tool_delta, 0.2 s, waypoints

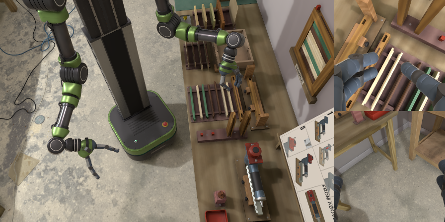R -365 1208 415, 70 56 -44, -56 5 -82, 126, tips 0 -75 146, 12 74 147, -12 74 147. L 253 1166 790, 28 88 -38, -89 9 -46, 31, tips 0 25 145, 12 -23 146, -12 -23 146. Base. Camera 1395, -6 87 49, 100 7 0

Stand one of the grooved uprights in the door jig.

R500501500500500500500 L500501499500500500501t500500500i500500500m500500500 B499515478
